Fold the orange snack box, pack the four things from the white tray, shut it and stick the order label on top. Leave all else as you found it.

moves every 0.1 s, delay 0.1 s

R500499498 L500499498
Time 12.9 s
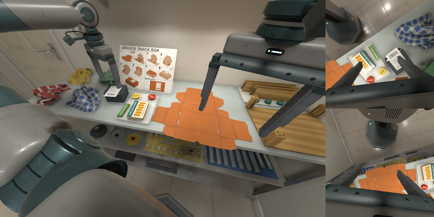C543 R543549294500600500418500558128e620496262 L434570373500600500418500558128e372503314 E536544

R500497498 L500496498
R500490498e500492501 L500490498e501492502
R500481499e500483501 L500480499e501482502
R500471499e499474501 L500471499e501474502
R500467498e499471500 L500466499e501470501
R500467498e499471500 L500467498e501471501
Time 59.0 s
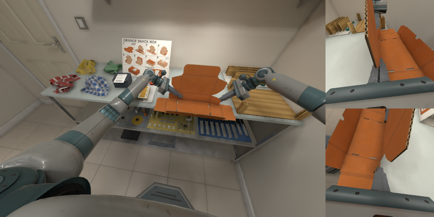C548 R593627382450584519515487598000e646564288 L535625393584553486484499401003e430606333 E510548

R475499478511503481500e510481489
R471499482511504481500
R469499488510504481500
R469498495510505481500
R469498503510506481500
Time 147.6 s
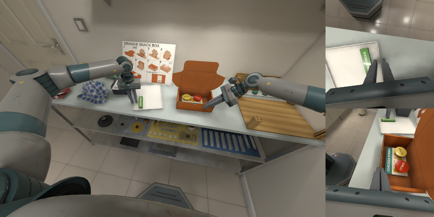C548 R565622365435575509513500599002e649554286 L451631384500600500400500491018e384557332 E510548

L500499499500500500482
hold
hold
hold
L495499500500502500500
L487499501500507500500
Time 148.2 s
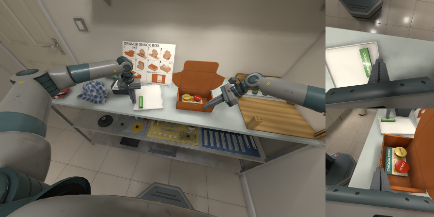C548 R565622365435575509513500599002e649554286 L451631384500600500400500491003e384557332 E510548

L479499503500512500500
L475499504500515500500
L474499505500516500500
L473499505500516500500
L477499505500514500500
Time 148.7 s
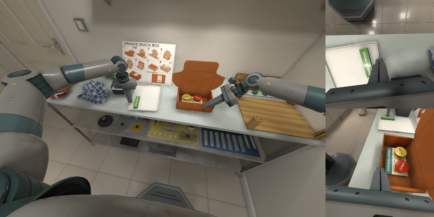C548 R565622365435575509513500599002e649554286 L443631386500600500400500508003e380557329 E510548

L485499503
L493499501501504500516
hold
hold
hold
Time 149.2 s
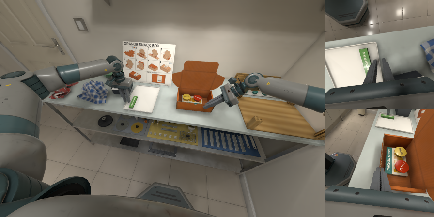C548 R565622365435575509513500599002e649554286 L438631387500600500402500518019e377557327 E510548

L500494499e503495503
L501484499
L505475498500499500508
L513472497501499500500
L522473495503498500511
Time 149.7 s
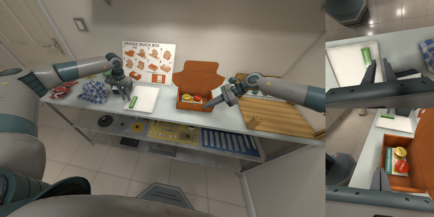C548 R565622365435575509513500599002e649554286 L439626387500600500402500518027e377554327 E510548

L531474494504497500500
L529478493504497499500
L520486495
hold
hold
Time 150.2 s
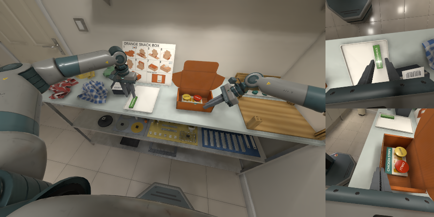C548 R565622365435575509513500599002e649554286 L448618385501600505401500515038e379551330 E510548

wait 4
L501499499
hold
L502499499
hold
hold
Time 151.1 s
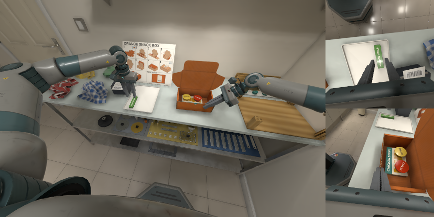C548 R565622365435575509513500599002e649554286 L449618385501600505401500515038e380551330 E510548

hold
hold
L501515498500499500500
L501529498500498500500
L501538498
L500535499
